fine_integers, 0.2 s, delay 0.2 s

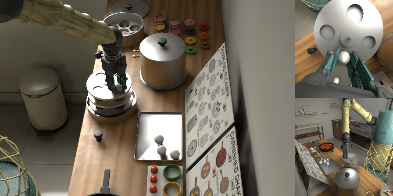R 763 -235 154, 0 1 -100, 91 42 0, 34. Camera 621 -1546 1348, 14 70 -70, 97 -24 -5
76300,-23473,15435,-16884,-26429,-121,3361

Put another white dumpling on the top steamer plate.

76345,-23417,15419,-16882,-26424,-122,4267
